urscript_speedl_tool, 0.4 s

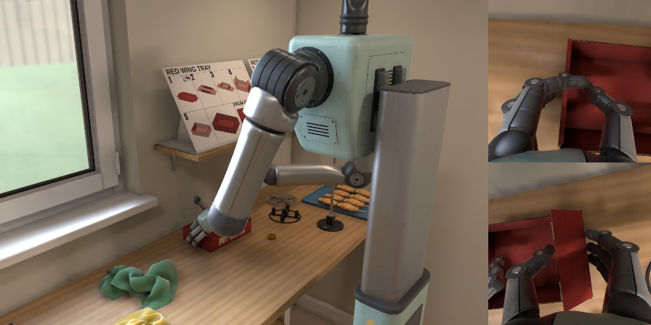R -50 695 1508, -35 87 35, 71 0 70, 50, tips 0 -34 145, 23 33 147, 0 34 147, -23 36 147. L -160 722 1371, -47 79 39, 65 1 76, 59, tips 0 31 145, 23 14 122, 0 -46 147, -23 -31 147. Base. Camera 757, 0 31 95, 100 0 0

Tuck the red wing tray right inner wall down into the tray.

speedl(in_tool([0.001, 0.004, -0.003, 0.00, 0.00, 0.00]), a=5) # right
rq_move(157) # right
set_thumb([0.000, 0.000, 0.000]) # right
set_index([0.000, 0.000, 0.000]) # right
set_middle([0.000, -0.003, 0.000]) # right
set_ring([0.000, -0.005, 0.000]) # right
speedl(in_tool([0.000, 0.001, 0.000, 0.00, 0.00, 0.00]), a=5) # left
rq_move(136) # left
set_thumb([0.000, 0.000, 0.000]) # left
set_index([0.000, 0.016, -0.003]) # left
set_middle([0.000, 0.000, 0.000]) # left
set_ring([0.000, 0.000, 0.000]) # left
set_base([0.000, 0.000, 0.000])
